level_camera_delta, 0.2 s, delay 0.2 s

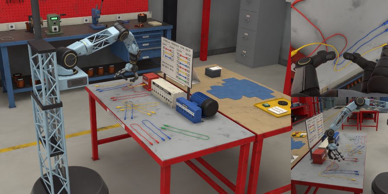R -154 1136 3194, -23 97 11, -96 -25 12, 20, tips 0 -23 158, 30 124 157, 0 20 160, -30 124 157. Camera 1222, 0 38 93, 100 0 0

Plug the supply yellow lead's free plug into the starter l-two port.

R400499524498423490499t500500500i500501500m500500500r500500500
